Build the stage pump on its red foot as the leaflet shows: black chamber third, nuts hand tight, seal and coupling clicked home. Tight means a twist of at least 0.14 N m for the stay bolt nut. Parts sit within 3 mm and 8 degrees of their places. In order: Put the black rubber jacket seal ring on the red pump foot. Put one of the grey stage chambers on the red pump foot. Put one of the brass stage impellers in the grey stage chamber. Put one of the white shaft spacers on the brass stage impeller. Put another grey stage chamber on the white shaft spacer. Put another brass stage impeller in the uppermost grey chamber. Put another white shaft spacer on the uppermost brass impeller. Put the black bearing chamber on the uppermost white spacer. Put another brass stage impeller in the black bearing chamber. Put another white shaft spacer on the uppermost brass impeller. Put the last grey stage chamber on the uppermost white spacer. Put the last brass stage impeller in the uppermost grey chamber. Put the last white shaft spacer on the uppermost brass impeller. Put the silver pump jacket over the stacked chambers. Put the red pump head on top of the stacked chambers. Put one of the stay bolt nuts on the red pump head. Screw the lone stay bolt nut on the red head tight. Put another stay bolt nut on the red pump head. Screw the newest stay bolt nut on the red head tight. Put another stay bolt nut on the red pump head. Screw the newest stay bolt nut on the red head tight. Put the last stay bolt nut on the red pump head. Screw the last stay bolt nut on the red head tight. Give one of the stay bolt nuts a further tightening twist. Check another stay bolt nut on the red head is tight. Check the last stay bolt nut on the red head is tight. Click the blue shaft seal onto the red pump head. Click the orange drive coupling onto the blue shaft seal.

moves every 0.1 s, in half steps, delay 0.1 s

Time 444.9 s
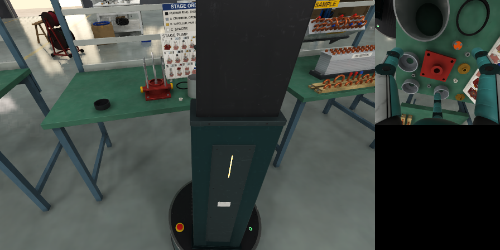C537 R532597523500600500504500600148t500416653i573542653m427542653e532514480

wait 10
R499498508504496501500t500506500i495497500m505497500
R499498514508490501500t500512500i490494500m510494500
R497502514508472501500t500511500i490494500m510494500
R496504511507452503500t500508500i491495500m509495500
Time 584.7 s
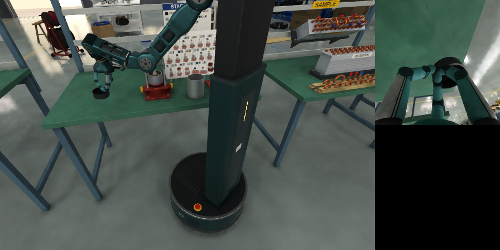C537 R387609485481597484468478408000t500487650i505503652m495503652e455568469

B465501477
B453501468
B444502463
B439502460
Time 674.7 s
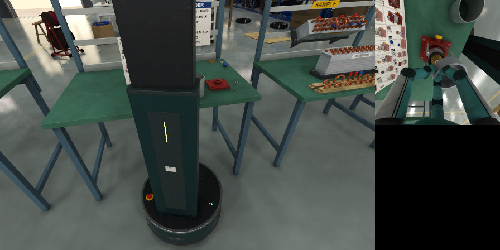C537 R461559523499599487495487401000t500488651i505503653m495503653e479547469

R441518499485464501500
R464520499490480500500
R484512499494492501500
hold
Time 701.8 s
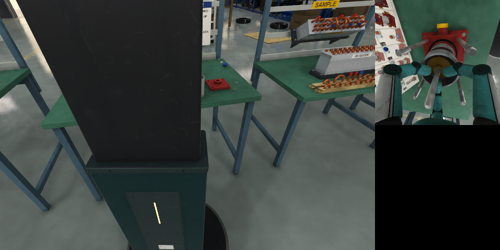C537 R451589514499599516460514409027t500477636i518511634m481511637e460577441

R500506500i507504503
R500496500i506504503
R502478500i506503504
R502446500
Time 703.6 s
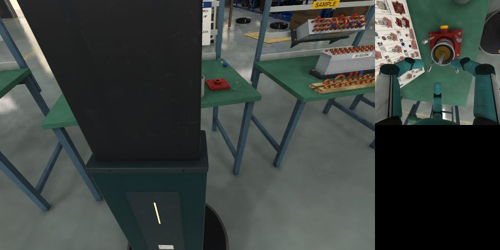C537 R451564514498599516460514410080t500451652i542524652m458524652e457561450

Rt500483498i516509498m484509498
hold
hold
Ri501501500m499501500
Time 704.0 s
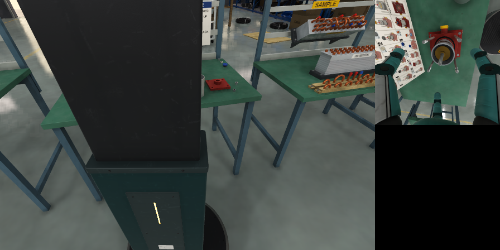C537 R451564514498599516460514410148t500417653i572541653m428541653e457561450

hold
R502500500t500506500i498499500m502499500
R509500498504498503500t500512500i493496500m507496500
R520504492508496510500t500512500i490494500m510494500
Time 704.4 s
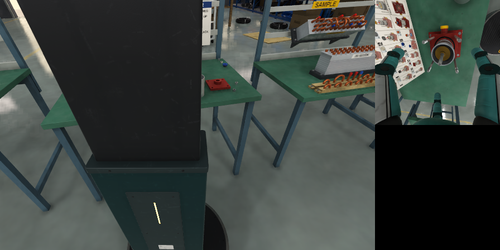C537 R451564514498599516460514409146t500420653i571541653m429541653e457561450

R541518479513494519500t500509500i491495500m509495500
R559534468517496526500t500506500i491495499m509495499
R568540462516508534500t500504500i491495500m509495500
R564540461511522537500t500504500i491495500m509495500
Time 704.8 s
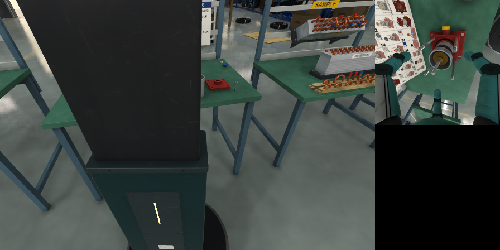C537 R460569510484595527460518410118t500432653i558534653m442534653e466572446

R557538470501540539500t500506500i490494500m510494500
R546536482494548540500t500507500i490494500m510494500
R534524492492542531500t500508500i490494500m510494500
R521516496492528519500t500508500i490494500m510494500
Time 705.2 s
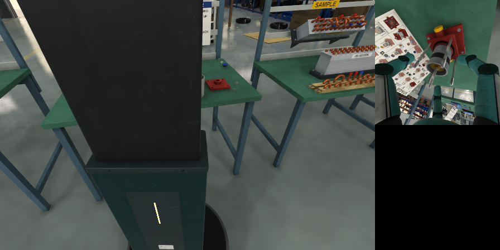C537 R471576504467587536432505426095t500440653i547527653m453527653e478583439

R508506500496514509500t500508500i490494500m510494500
R502504500t500508500i490494500m510494500
Rt500509500i489494500m511494500
Rt500512500i489494500m511494500
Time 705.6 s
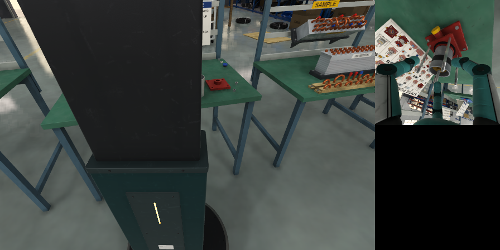C537 R473577504464586537426498433070t500450653i534520653m466520653e480585438

Rt500512500i489494500m511494500
Rt500512500i495497500m505497500
Rt500513500i495497500m505497500 B503500499
Ri498499500m501499500 B510500497
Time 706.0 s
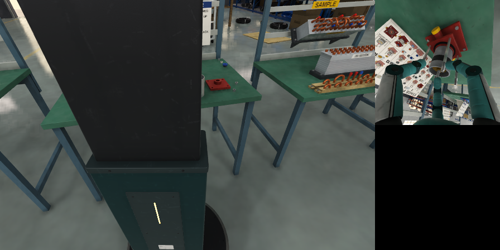C537 R473577504464586537426498433043t500466653i524514653m476514653e480585438

Rt500503499i493496498m508496498 B520500494
Rt500502500i499499500m502499500 B529500492
Rt500503499i497498499m503498499 B537500489
Rt500509497i492495496m507496496 B544499486
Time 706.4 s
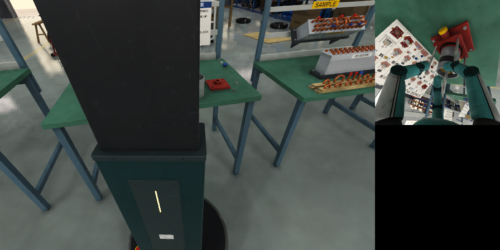C537 R475577513465586538425499434032t500473652i520511652m481511652e481585445

Rt500502500i501501500m498501500 B551499484
B557499484
B563499483
B567499481
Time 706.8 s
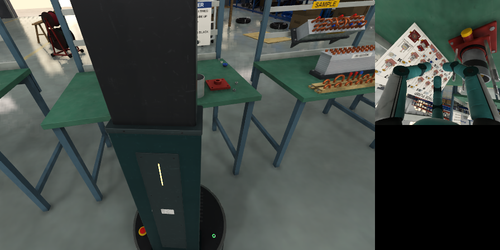C537 R484577535467586540422499438030t500476652i519511652m480511652e486585466

B569499480
R502500500 B571499480
B572499479
B572498479
